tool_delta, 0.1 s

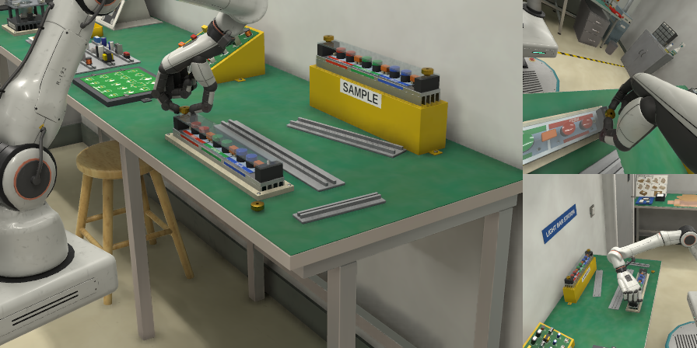R -191 629 1821, -4 100 2, -98 -4 21, 8, tips 25 45 154, 25 86 156, 9 62 99, -14 57 89, -30 56 80. Base. Camera 688, -1 39 92, 100 3 0

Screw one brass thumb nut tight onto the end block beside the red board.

R501498500500499527492t500506498i501494498m500500496r500501496l501500497 B500500500
